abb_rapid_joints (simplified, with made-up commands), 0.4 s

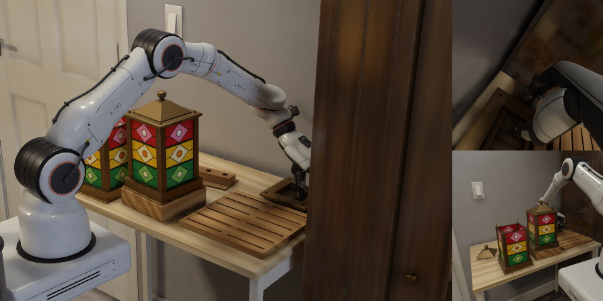R joints 4 49 74 -66 69 87, 756 -185 24, 1 -4 -100, 10 -99 4, 44, tips 21 34 177, 34 99 178, 9 99 178, -14 57 94, -30 55 85. Torso joints 477. Base. Camera -649 -1172 850, 68 63 -38, 69 -73 1
MoveAbsJ [3.8,48.9,74.2,-66.1,69.2,87.5], v10, fine, tool0;
g_MoveTo 43.6;
Set_thumb [20.9,34.1,176.6];
Set_index [33.8,98.7,177.7];
Set_middle [8.9,99.4,178.1];
Set_ring [-14.1,56.9,93.6];
Set_little [-30.1,55.4,84.5];
Set_torso [477.5];
Set_base [0.0,0.0,0.0];

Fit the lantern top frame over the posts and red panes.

g_MoveTo 27.6;
Set_thumb [21.0,42.2,176.6];
Set_index [33.8,91.4,177.7];
Set_middle [8.8,88.4,178.2];
Set_ring [-14.2,56.7,93.3];
Set_little [-30.5,55.2,84.9];
Set_base [0.0,-0.1,0.0];
